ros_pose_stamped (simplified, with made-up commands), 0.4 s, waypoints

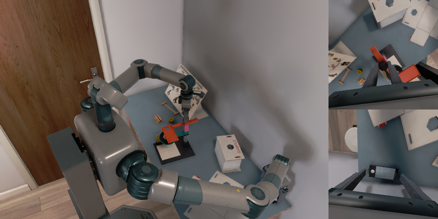R 746 -417 42, 10 -2 -99, 21 98 1, 128. L 565 126 259, 2 -1 -100, -67 -74 -1, 32. Base. Camera -147 -739 1317, 41 63 -66, 83 -56 -2
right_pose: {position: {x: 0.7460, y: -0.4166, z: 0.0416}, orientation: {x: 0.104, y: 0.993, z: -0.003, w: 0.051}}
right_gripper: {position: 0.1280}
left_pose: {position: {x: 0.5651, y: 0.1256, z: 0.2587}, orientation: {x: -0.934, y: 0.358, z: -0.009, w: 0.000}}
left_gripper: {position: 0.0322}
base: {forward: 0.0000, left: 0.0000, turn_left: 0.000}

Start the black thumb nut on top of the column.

right_pose: {position: {x: 0.7463, y: -0.4166, z: 0.0414}, orientation: {x: 0.104, y: 0.993, z: -0.003, w: 0.051}}
left_pose: {position: {x: 0.5649, y: 0.1257, z: 0.2559}, orientation: {x: -0.886, y: 0.464, z: -0.010, w: 0.005}}
left_gripper: {position: 0.0224}
base: {forward: 0.0000, left: 0.0001, turn_left: 0.000}
